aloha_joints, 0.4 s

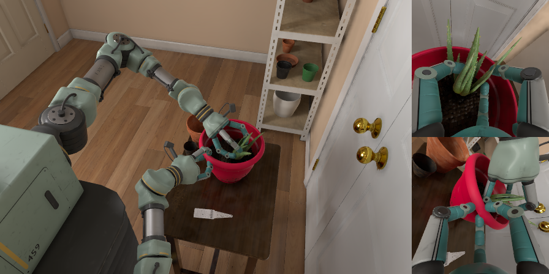R joints 60 -20 -94 92 23 -63 144, 353 404 814, 40 83 -38, 88 -24 41, 20, tips 0 -19 145, 16 9 145, -14 6 145. L joints 76 100 -101 115 -62 9 -82, 452 456 827, 80 -34 -49, 10 -72 68, 45, tips 0 27 139, 31 -18 137, -28 -5 143. Torso joints 230. Camera 503 -182 1564, -17 66 -73, 97 25 0
[1.327, 1.738, -1.755, 2.014, -1.090, 0.161, -1.434, 0.32, 0.000, 0.027, 0.139, 0.031, -0.018, 0.137, -0.028, -0.005, 0.143, 1.053, -0.346, -1.649, 1.598, 0.394, -1.103, 2.519, 0.14, 0.000, -0.019, 0.145, 0.016, 0.009, 0.145, -0.014, 0.006, 0.145, 0.230]

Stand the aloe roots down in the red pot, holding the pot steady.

[1.485, 1.717, -1.965, 1.986, -0.921, 0.122, -1.623, 0.21, 0.000, 0.018, 0.134, 0.007, -0.004, 0.125, -0.010, -0.005, 0.137, 1.055, -0.347, -1.649, 1.598, 0.398, -1.106, 2.518, 0.03, 0.001, -0.013, 0.143, 0.002, -0.003, 0.136, -0.001, 0.010, 0.140, 0.230]
